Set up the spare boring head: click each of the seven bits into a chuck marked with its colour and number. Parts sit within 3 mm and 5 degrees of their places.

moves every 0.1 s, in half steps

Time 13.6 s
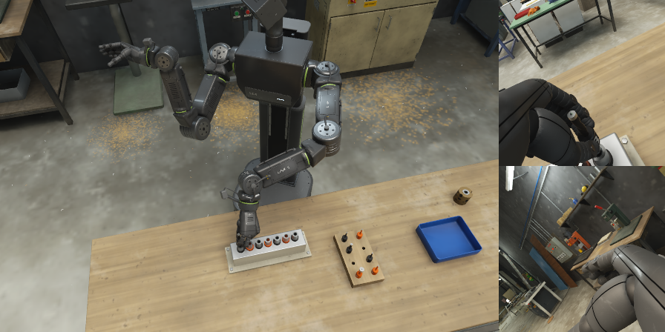C552 R373673505413499451451495587081t513490603i518589604m503590605r489590602l476588586e437748494 L482765380470595490474502597012t513473604i520449605m505448605r491464547l482465543e555716446

L502520503
L502518503
L501518502
L501516502
hold
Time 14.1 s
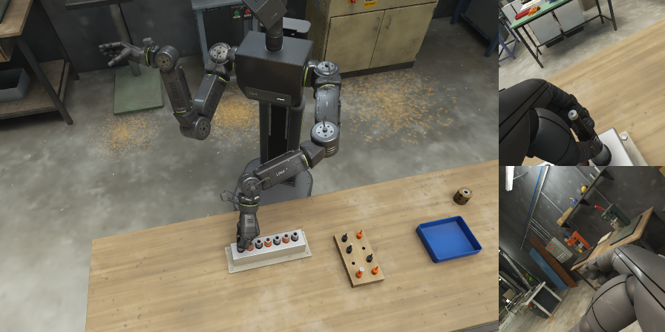C552 R373673506413499451451495587081t513490603i518589604m503590605r489590602l476588586e437748494 L482769381471595490474502597012t513473604i520449605m505448605r491464547l482465543e554718447

hold
hold
hold
hold
L502508503t501480493i498510497m499511495
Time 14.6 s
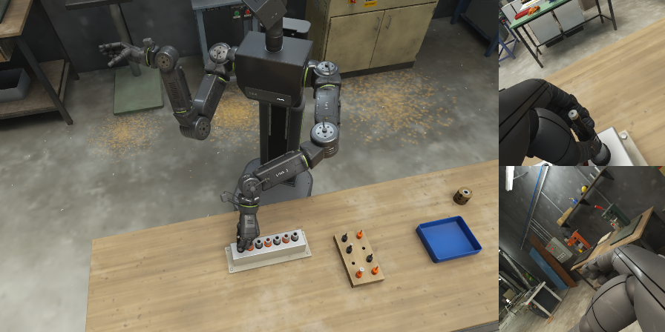C552 R373673506413499451451495587081t513490603i518589604m503590605r489590602l476588586e437748494 L482769380471595490474502597012t513473604i520449605m505448605r491464547l482465543e554718447

L502514503t501477491i498511496m499512494
L501522502i498512496m499513494
L501526502
L501528502
L501526502t501477491
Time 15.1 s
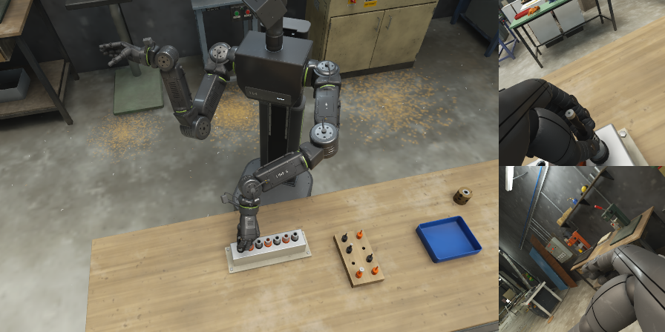C552 R373673506413499451451496587081t513490603i518589604m503590605r489590602l476588586e437748494 L482771380470595490474503597010t514472604i520450605m504449605r491464547l482465543e554720447

L501520502
hold
Lt502477490m501512495
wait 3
L498506501
L500498503t500482493i498508497m500509496
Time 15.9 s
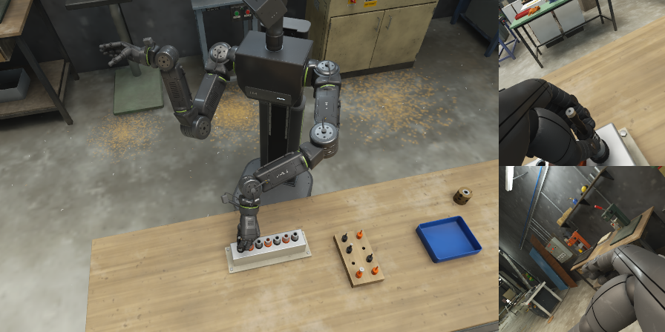C552 R373673506413499451451496587081t513490603i518589604m503590605r489590602l476588586e438748494 L482772381471595489474503597011t515472604i521450605m505448605r491464547l482465543e553720447

L500494503t500494498i499503499m500503499
L501494502t500501500i500499500m500500499e497488500
L501496502t501501500i500499500m500499500e498492501
L502498503t501501500i500498500m500498500
L504496505t501502500i500498500m500497500
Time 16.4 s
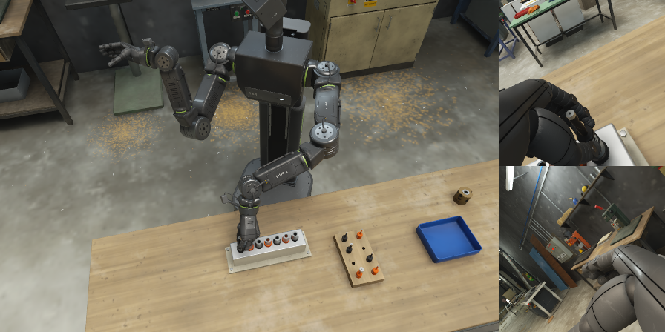C552 R373673505413499451451495587081t513490603i518589604m503590605r489590602l476588586e437748494 L482771381471595490474502597015t515474604i521448605m505447605r491464547l482465543e554719447

L509492506t500505500i500493500m500494500r500501501l500501501
L526478508t499506500i500493500m500493500l500500502
L550468513t498505500i499495500m500496500r500500504l500501503
L582466519500496503500r500501503l501502504
L610476523498492507500r500501506l501502504
